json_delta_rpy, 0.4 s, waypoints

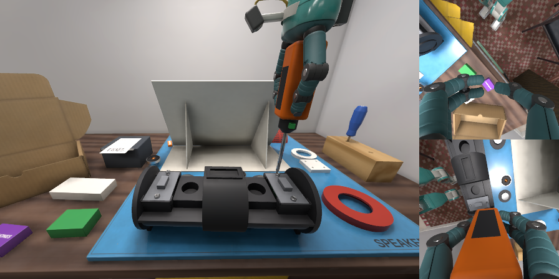R 416 -188 1041, 0 -2 -100, 95 -32 1, 35, tips 0 -29 145, 12 23 146, -12 24 146. L 335 252 998, 1 -1 -100, -63 77 -1, 15, tips 0 17 129, 12 -15 131, -12 -15 131. Base. Head -9 23. Camera 199 -15 1076, 91 -15 -39, -16 -99 0

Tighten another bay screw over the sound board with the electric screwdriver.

{"right": {"position": {"x": -0.8, "y": 0.0, "z": -5.1}, "rotation": {"roll": -0.2, "pitch": 0.1, "yaw": 0.0}, "grip": 0.16, "thumb": {"thumb_x": 0.0, "thumb_y": 31.6, "thumb_z": -12.3}, "index": {"index_x": 0.0, "index_y": -25.2, "index_z": -10.7}, "middle": {"middle_x": 0.0, "middle_y": -26.5, "middle_z": -10.1}}, "left": {"position": {"x": 0.6, "y": -0.2, "z": 0.0}, "thumb": {"thumb_x": 0.0, "thumb_y": 0.1, "thumb_z": -0.1}, "index": {"index_x": 0.0, "index_y": -0.1, "index_z": -0.1}, "middle": {"middle_x": 0.0, "middle_y": -0.1, "middle_z": -0.1}}}
